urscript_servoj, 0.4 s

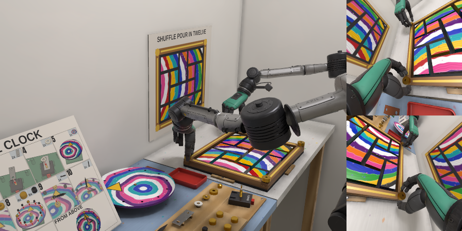R joints 68 42 -74 60 110 -58 -65, 589 -221 48, 1 3 -100, 37 93 3, 33, tips 15 23 125, 24 71 125, 6 71 126, -10 40 66, -21 40 59. L joints 66 32 -71 62 96 -53 -47, 599 121 45, 1 -3 -100, -44 90 -3, 33, tips 15 -23 124, 23 -71 125, 6 -71 125, -10 -40 66, -22 -39 59. Torso joints 302. Base. Camera 6 1138 574, 51 -80 -32, -84 -55 1
servoj([1.1950, 0.7290, -1.2967, 1.0408, 1.9234, -1.0138, -1.1368]) # right
rq_move(166) # right
set_thumb([0.015, 0.023, 0.125]) # right
set_index([0.024, 0.071, 0.125]) # right
set_middle([0.006, 0.071, 0.126]) # right
set_ring([-0.010, 0.040, 0.066]) # right
set_little([-0.021, 0.040, 0.059]) # right
servoj([1.1602, 0.5630, -1.2397, 1.0908, 1.6693, -0.9319, -0.8226]) # left
rq_move(167) # left
set_thumb([0.015, -0.023, 0.124]) # left
set_index([0.023, -0.071, 0.125]) # left
set_middle([0.006, -0.071, 0.125]) # left
set_ring([-0.010, -0.040, 0.066]) # left
set_little([-0.022, -0.039, 0.059]) # left
set_torso([0.302])
set_base([0.000, 0.000, 0.0000])

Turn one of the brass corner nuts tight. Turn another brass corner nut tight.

servoj([1.1925, 0.7205, -1.2941, 1.0253, 1.9244, -1.0268, -1.1708]) # right
rq_move(197) # right
set_thumb([0.015, 0.030, 0.125]) # right
set_index([0.024, 0.066, 0.125]) # right
set_middle([0.006, 0.063, 0.126]) # right
set_ring([-0.010, 0.041, 0.067]) # right
set_little([-0.021, 0.039, 0.059]) # right
servoj([1.1602, 0.5632, -1.2398, 1.0916, 1.6689, -0.9317, -0.8217]) # left
rq_move(166) # left
set_thumb([0.015, -0.022, 0.124]) # left
set_little([-0.021, -0.039, 0.060]) # left
set_base([0.000, 0.000, -0.0003])
